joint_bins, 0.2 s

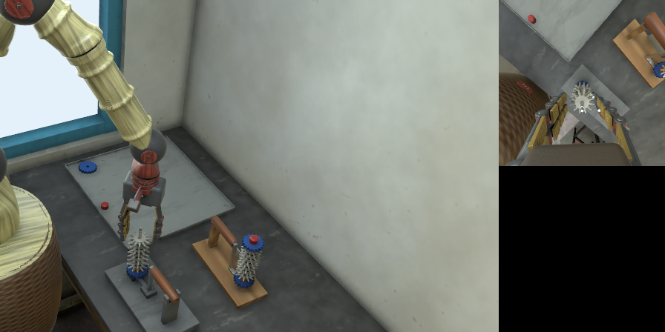R joints 25 -5 33 122 0 31 -73, 361 -153 188, -1 0 -100, 74 -67 -1, 65. Torso joints 290. Base. Camera -174 -1085 1295, 53 58 -62, 81 -56 17

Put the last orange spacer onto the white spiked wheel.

124 121 121 129 128 142 130 67 128 128 128 128
